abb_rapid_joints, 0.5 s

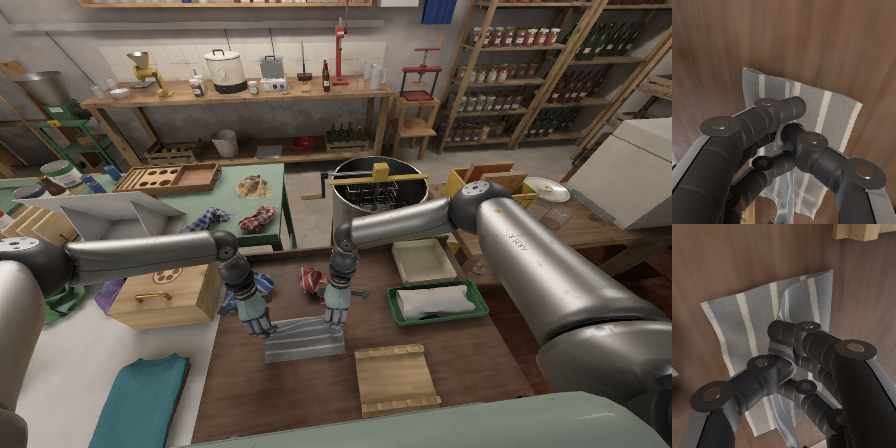R joints 81 16 -118 89 -54 17 -15, 396 -23 62, -37 20 -91, -93 -1 38, 0, tips 0 -3 145, 23 -2 144, 0 12 149, -23 -4 144. L joints 78 38 -113 95 -63 13 -32, 391 174 65, -38 -21 -90, 92 0 -39, 0, tips 0 7 145, 23 5 144, 0 -11 149, -23 4 144. Torso joints 851. Base. Camera 136 -7 778, 68 -8 -73, -11 -99 0
T_ROB_R: MoveAbsJ [81.1,16.3,-118.3,88.8,-54.2,16.5,-15.4], vmax, fine, tool0;
T_ROB_R: g_MoveTo 0.0;
T_ROB_R: Set_thumb [0.0,-2.7,145.2];
T_ROB_R: Set_index [23.0,-1.6,144.1];
T_ROB_R: Set_middle [0.0,11.8,148.7];
T_ROB_R: Set_ring [-23.0,-3.6,144.5];
T_ROB_L: MoveAbsJ [78.2,38.2,-113.1,95.4,-62.8,13.3,-31.8], vmax, fine, tool0;
T_ROB_L: g_MoveTo 0.0;
T_ROB_L: Set_thumb [0.0,7.0,144.9];
T_ROB_L: Set_index [23.0,5.5,144.2];
T_ROB_L: Set_middle [0.0,-10.6,148.9];
T_ROB_L: Set_ring [-23.0,4.3,143.8];
Set_torso [851.2];
Set_base [0.0,0.0,0.0];

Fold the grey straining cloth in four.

T_ROB_R: MoveAbsJ [78.8,12.5,-120.2,78.4,-54.0,22.1,-20.4], vmax, fine, tool0;
T_ROB_R: Set_thumb [0.0,8.3,139.6];
T_ROB_R: Set_index [23.0,-1.4,144.7];
T_ROB_R: Set_middle [0.0,-0.2,144.3];
T_ROB_R: Set_ring [-23.0,-4.1,144.2];
T_ROB_L: MoveAbsJ [76.4,32.9,-114.7,84.5,-62.7,18.2,-36.2], vmax, fine, tool0;
T_ROB_L: g_MoveTo 0.2;
T_ROB_L: Set_thumb [0.0,-3.9,139.6];
T_ROB_L: Set_index [23.0,5.8,144.0];
T_ROB_L: Set_middle [0.0,2.6,143.8];
T_ROB_L: Set_ring [-23.0,4.0,143.6];
Set_base [0.2,-0.1,0.0];
